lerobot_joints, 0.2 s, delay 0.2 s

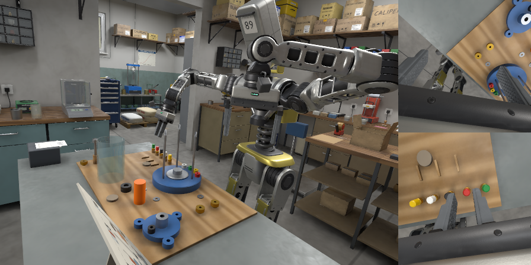R joints 105 67 -121 120 -109 58 -132, 435 -278 973, 34 6 -94, 18 -98 0, 26. L joints 139 66 -127 104 -70 94 -103, 400 350 1152, 0 0 -100, 71 -71 0, 110. Torso joints 483. Base. Camera 793 789 1301, -47 -84 -26, -88 46 9
{"right_j1.pos": 104.6, "right_j2.pos": 67.5, "right_j3.pos": -121.0, "right_j4.pos": 119.7, "right_j5.pos": -109.5, "right_j6.pos": 57.8, "right_j7.pos": -132.1, "right_grip.pos": 24, "left_j1.pos": 139.0, "left_j2.pos": 66.1, "left_j3.pos": -127.1, "left_j4.pos": 103.7, "left_j5.pos": -70.2, "left_j6.pos": 94.4, "left_j7.pos": -102.9, "left_grip.pos": 100, "t1.pos": 483.4, "forward.pos": 0.0, "left.pos": 0.0, "turn_left.pos": 0.0}

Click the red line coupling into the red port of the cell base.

{"right_j1.pos": 99.0, "right_j2.pos": 65.5, "right_j3.pos": -122.4, "right_j4.pos": 117.5, "right_j5.pos": -115.1, "right_j6.pos": 53.2, "right_j7.pos": -128.9, "right_grip.pos": 24, "left_j1.pos": 139.0, "left_j2.pos": 66.1, "left_j3.pos": -127.1, "left_j4.pos": 103.7, "left_j5.pos": -70.2, "left_j6.pos": 94.4, "left_j7.pos": -102.9, "left_grip.pos": 100, "t1.pos": 483.4, "forward.pos": 0.0, "left.pos": -0.1, "turn_left.pos": 0.0}
